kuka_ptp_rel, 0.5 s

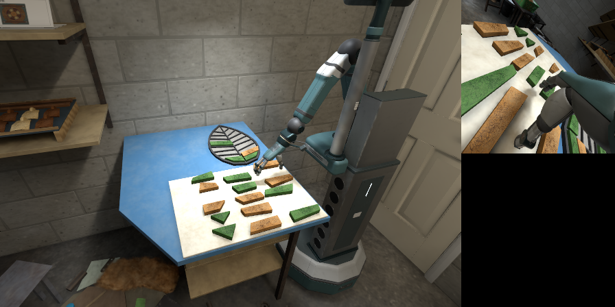R joints -93 18 135 -10 -2, 22 451 59, 2 2 -100, -7 100 2, 96, tips 15 -17 120, 21 111 121, 4 111 122. Torso joints 567. Base. Camera -736 914 711, 79 -28 -54, -32 -95 2

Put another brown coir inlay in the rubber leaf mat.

PTP_REL {A1 -4.68, A2 -1.89, A3 5.41, A4 -3.33, A5 -4.57}
SET_thumb({thumb_x 0.1, thumb_y -14.4, thumb_z -8.5})
SET_index({index_x -0.3, index_y 13.5, index_z -9.6})
SET_middle({middle_x -0.1, middle_y 14.4, middle_z -10.1})
